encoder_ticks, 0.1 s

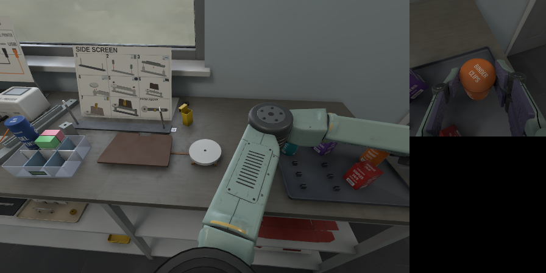R joints 19 96 86 92 132 91 -85, 622 -569 95, 68 -30 -67, -41 -91 0, 51. Torso joints 555. Base. Head 0 44. Camera 238 0 509, 72 0 -69, 0 -100 0
2260,3135,3023,3098,3551,3081,1079,51,555,0,0,2048,2049,2548

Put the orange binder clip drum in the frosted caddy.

2263,3159,3000,3087,3528,3095,1099,38,555,0,0,2048,2049,2548
